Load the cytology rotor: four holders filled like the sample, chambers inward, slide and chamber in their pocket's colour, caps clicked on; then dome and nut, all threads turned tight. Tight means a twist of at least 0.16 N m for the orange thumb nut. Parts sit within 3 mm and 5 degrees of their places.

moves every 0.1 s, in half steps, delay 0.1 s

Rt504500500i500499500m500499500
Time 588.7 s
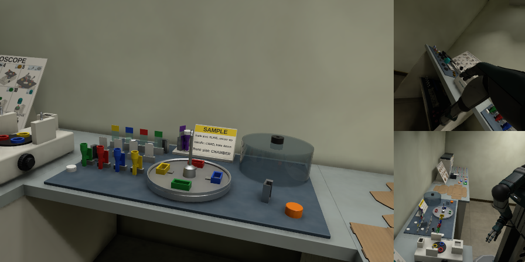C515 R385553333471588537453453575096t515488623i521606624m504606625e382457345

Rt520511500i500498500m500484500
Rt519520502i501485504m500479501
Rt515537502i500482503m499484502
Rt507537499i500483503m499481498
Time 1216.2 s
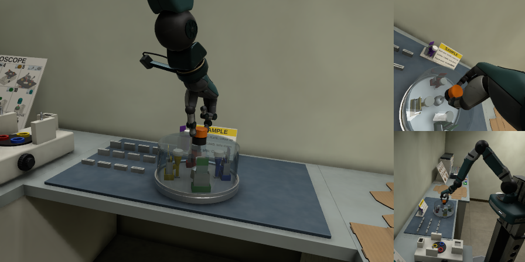C515 R504541409500600500562500579022t514522625i516573626m506544570e466409354

Rt483508499i517492499
Rt488509499i511491499
Rt497510499i503491499
Rt505510500i496490499
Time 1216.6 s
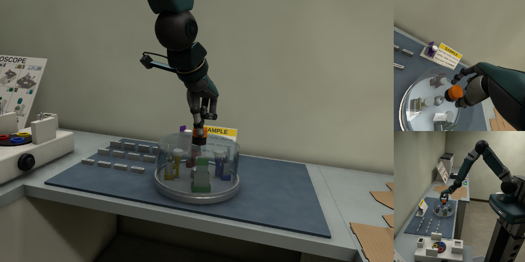C515 R504541409500600500562500579011t496529624i533565625m506544570e466409354

Rt508510500i494490499
Rt509506501i495493499
Rt509506500i495494498
Rt510505500i494495498
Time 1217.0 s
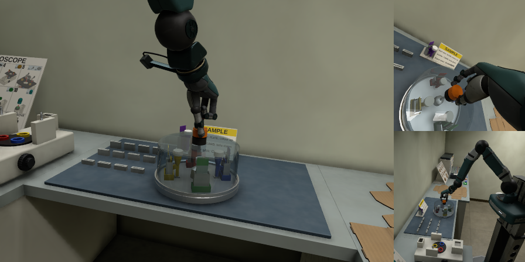C515 R504541409500600500562500579007t499532625i531562626m506544570e466409354

Rt511505499i493495498
Rt512505498i492495497
Rt513506498i492495497
Rt513507498i492494498
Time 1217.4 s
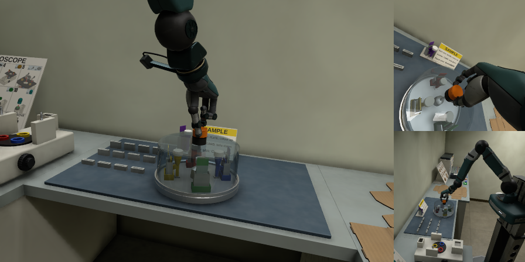C515 R504541409500600500562500579013t504528625i525566626m506544570e466409354

R502500499t512509498i493492498
Ri495492498
Rt504499500i497501500
Rt502496500i499504500
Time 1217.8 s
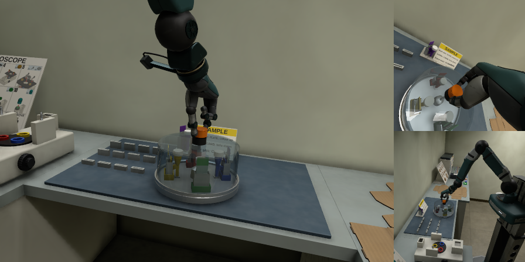C515 R504541409500600500562500579016t514525625i515569626m506544570e466409354

Rt500496499i500504500
Rt494498500i505503500
Rt487502500i512499500
Rt483507500i517494500
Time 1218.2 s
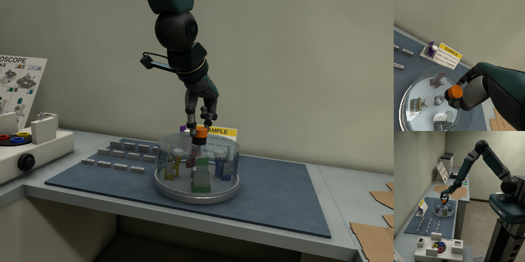C515 R504541409500600500562500579022t512521625i518573626m506544570e466409354

Rt485509499i514492500
Rt493510499i506491499
Rt502510500i498490499
Rt508511500i494489498
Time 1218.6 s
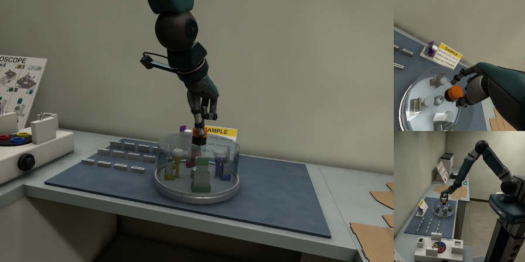C515 R504541409500600500562500579009t496531624i533564625m506544570e466409354

Rt509507501i495492499
Rt509506500i495494498
Rt509505500i494494498
Rt511505499i494495498
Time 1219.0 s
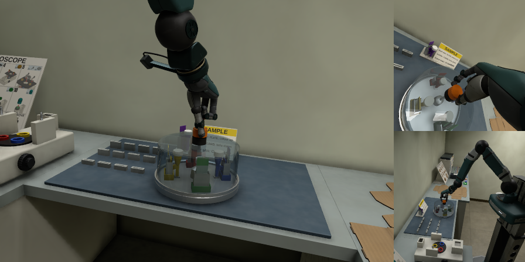C515 R504541409500600500562500579006t499532625i530562626m506544570e466409354

Rt512505499i493495498
Rt513505498i492495497
Rt513506498i492494497
Rt513508498i493493498
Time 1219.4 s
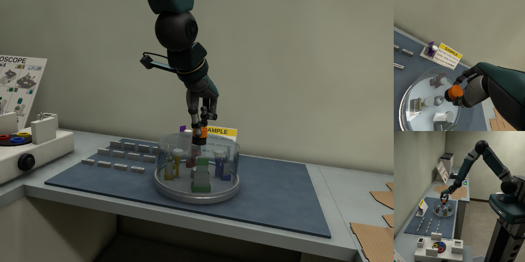C515 R504541409500600500562500579014t505527625i523567626m506544570e466409354

Rt511509498i494492498
Rt506500500i495501500
Rt504498500i498503500
Rt502496500i499504500
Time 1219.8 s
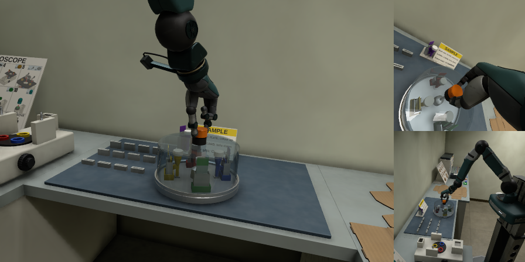C515 R504541409500600500562500579018t513524625i515570626m506544570e466409354

R500500500t498497500i503503500
Rt490500500i510500500
Rt484505500i516495500
Rt483509499i516492500
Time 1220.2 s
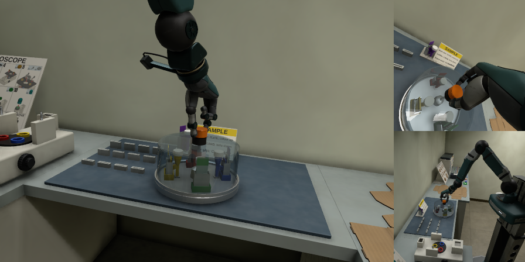C515 R504541409500600500562500579022t509522625i521572626m506544570e466409354

Rt490510499i509492499
Rt499510500i501491499
Rt506511500i495490498
Rt508510499i494490498
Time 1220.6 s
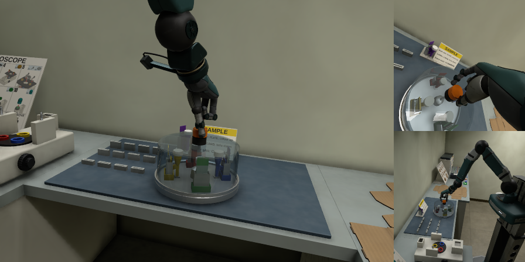C515 R504541409500600500562500579007t497531625i532562625m506544570e466409354

Rt509506500i495494499
Rt509505500
Rt510504500i494495498
Rt511505499i493495498
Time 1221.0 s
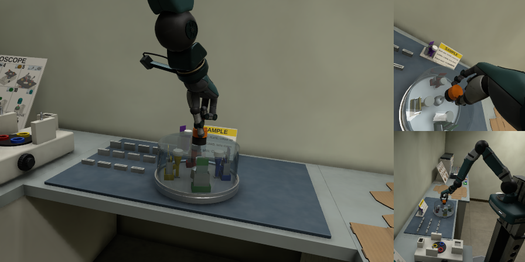C515 R504541409500600500562500579007t499531625i529562626m506544570e466409354

Rt512505498i492496497
Rt513506498i492495498
Rt513507498i493494498
Rt512509498i494493498
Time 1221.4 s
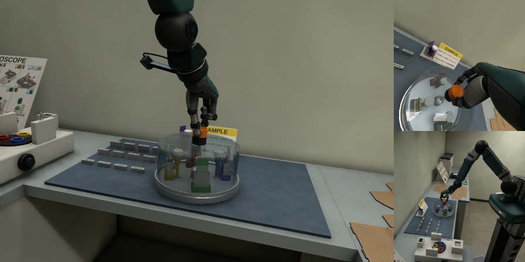C515 R504541409500600500562500579014t507526625i521567626m506544570e466409354

Ri496492498
Rt504499500i497502500
Rt503496500i499505500
Rt500496500i501505500
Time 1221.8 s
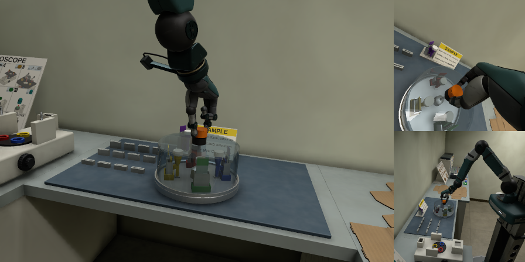C515 R504541409500600500562500579018t514524625i515569626m506544570e466409354

Rt494498500i507502500
Rt486503500i513498500
Rt482507500i516493500
Rt487509499i513491499
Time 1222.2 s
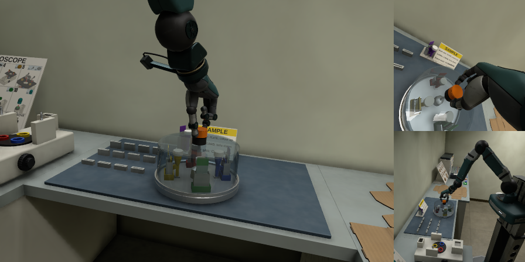C515 R504541409500600500562500579020t506523625i524572626m506544570e466409354

Rt495510499i505491499
Rt504511500i498490499
Rt508511500i494490499
Rt509507500i495493499
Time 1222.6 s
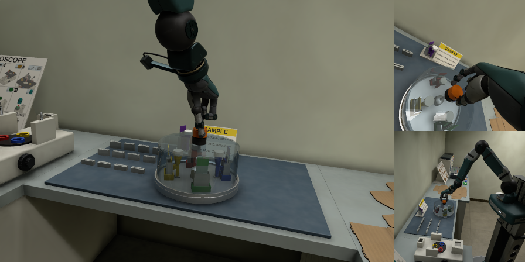C515 R504541409500600500562500579006t497532625i532561625m506544570e466409354

Rt509506500i495494498
Rt510505500i494495498
Rt510505499i493496498
Rt512505499i492496498
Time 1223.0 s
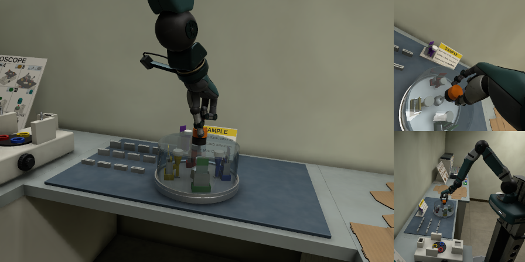C515 R504541409500600500562500579008t500531625i529563626m506544570e466409354

Rt513506498i492495498
Rt513507498i492494498
Rt512508498i493493498
Rt510509498i495492498
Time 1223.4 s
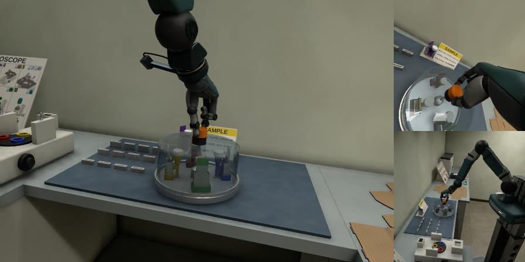C515 R504541409500600500562500579014t508526625i521567626m506544570e466409354

Rt504500500i496501500
Rt502497500i498504500
Rt501496499i499505499
Rt497497499i505503499
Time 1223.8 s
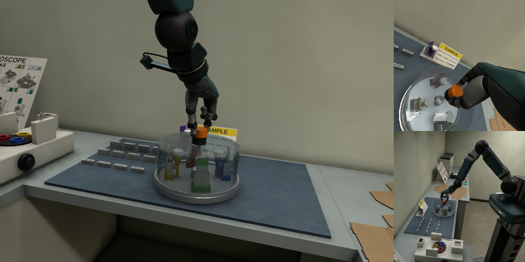C515 R504541409500600500562500579019t514523625i515571626m506544570e466409354

Rt489501500i511500500
Rt483506500i516495500
Rt484509500i515492500
Rt492509500i508491500
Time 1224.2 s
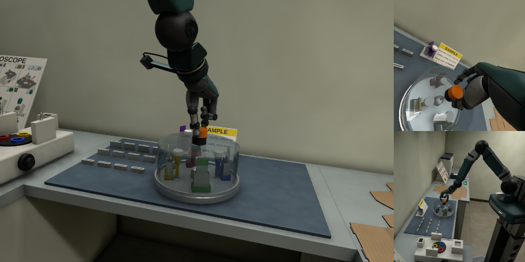C515 R504541409500600500562500579018t501524625i528570626m506544570e466409354

Rt501510500i500491499
Rt507511499i494490498
Rt509508500i494492498
Rt509506500
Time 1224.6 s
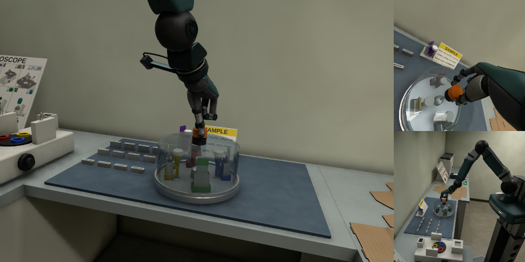C515 R504541409500600500562500579006t498533625i531562625m506544570e466409354

Rt509505500i495494499
Rt510505499i494495498
Rt511505499i493495498
Rt512506498i492495497
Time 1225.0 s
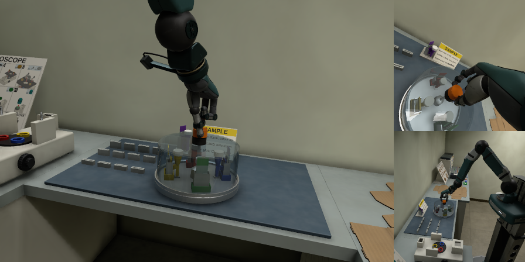C515 R504541409500600500562500579010t501530625i528564626m506544570e466409354

Rt513507498i492494498
Rt512508498i492493498
Rt511509498i494492498
Rt506500500i495501500
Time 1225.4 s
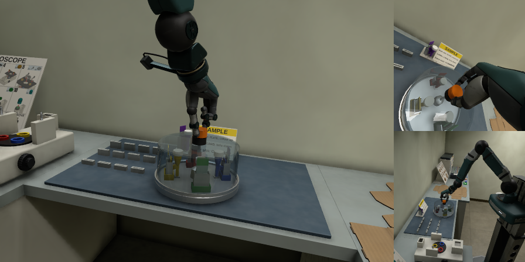C515 R504541409500600500562500579016t510526625i518568626m506544570e466409354

Rt504498500i498503500
Rt502496500i499505500
Rt499497500i502504500
Rt492499500i509501500
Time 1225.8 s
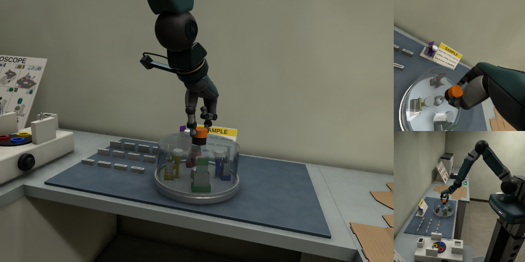C515 R504541409500600500562500579021t515523625i515572626m506544570e466409354

Rt485504500i515496500
Rt483508500i517492500
Rt488509499i511491499
Rt497510499i503491499
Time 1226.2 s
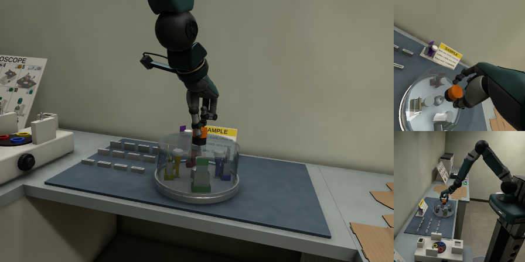C515 R504541409500600500562500579015t499526625i531568626m506544570e466409354

Rt505511500i496490499
Rt508511500i493490498
Rt509506500i495493498
Ri495494498
